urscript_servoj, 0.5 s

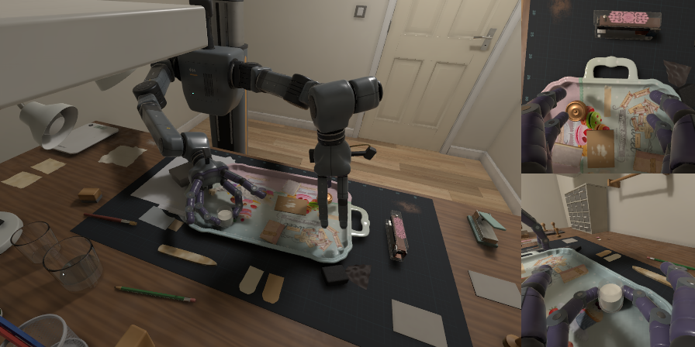R joints 81 -19 -82 35 -118 14 -75, 787 459 45, 63 73 -24, 76 -65 0, 151, tips 22 -99 172, 22 94 173, -22 30 178, -22 -23 174. L joints 93 58 -62 37 -128 104 -24, 662 715 66, -2 24 -97, 100 9 0, 136, tips 22 77 176, 22 -78 176, -22 -78 176, -22 78 176. Torso joints 325. Camera 1192 692 506, -76 -27 -59, -35 94 3
servoj([1.4191, -0.3240, -1.4276, 0.6038, -2.0619, 0.2400, -1.3066]) # right
rq_move(0) # right
set_thumb([0.022, -0.099, 0.172]) # right
set_index([0.022, 0.094, 0.173]) # right
set_middle([-0.022, 0.030, 0.178]) # right
set_ring([-0.022, -0.023, 0.174]) # right
servoj([1.6293, 1.0072, -1.0866, 0.6443, -2.2277, 1.8188, -0.4103]) # left
rq_move(26) # left
set_thumb([0.022, 0.077, 0.176]) # left
set_index([0.022, -0.078, 0.176]) # left
set_middle([-0.022, -0.078, 0.176]) # left
set_ring([-0.022, 0.078, 0.176]) # left
set_torso([0.325])

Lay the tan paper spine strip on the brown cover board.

servoj([1.4183, -0.3251, -1.4276, 0.6016, -2.0589, 0.2391, -1.3100]) # right
set_middle([-0.022, -0.015, 0.157]) # right
set_ring([-0.022, 0.015, 0.156]) # right
servoj([1.5983, 1.0218, -1.0851, 0.6623, -2.2090, 1.7980, -0.4123]) # left
rq_move(79) # left
set_thumb([0.022, 0.065, 0.176]) # left
set_index([0.022, -0.056, 0.176]) # left
set_middle([-0.022, -0.057, 0.176]) # left
set_ring([-0.022, 0.057, 0.176]) # left
